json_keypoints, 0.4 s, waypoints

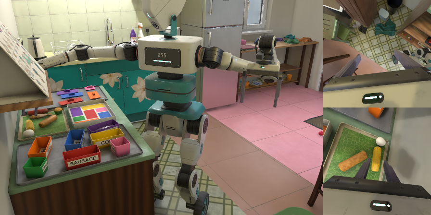R 498 -631 84, 48 26 -84, 77 -58 26, 50. L 225 499 220, 26 0 -97, 0 -100 0, 128. Base. Camera 1418 600 675, -83 -40 -39, -42 91 -2
{"right": {"points": [440.5, -662.0, 184.2, 471.4, -610.2, 74.7, 525.4, -650.9, 93.1]}, "left": {"points": [194.2, 499.4, 336.2, 225.5, 425.4, 220.4, 225.4, 573.4, 220.3]}, "base": [0.0, 0.0, 0.000]}

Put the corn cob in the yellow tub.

{"right": {"points": [463.0, -648.9, 135.7, 494.7, -597.7, 26.6, 546.6, -636.4, 44.2]}}
